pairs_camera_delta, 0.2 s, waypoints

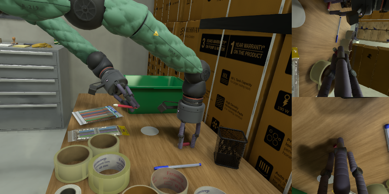R 133 155 648, -8 94 33, 25 34 -91, 38. L -41 30 635, 60 69 -40, 64 -72 -26, 13. Camera 361, 7 -94 -32

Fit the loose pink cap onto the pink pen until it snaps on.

R: position x=+0 y=+3 z=+1 rotation rx=+0.0 ry=+0.1 rz=-0.3 grip=-38 | L: position x=+0 y=+0 z=+0 grip=-12
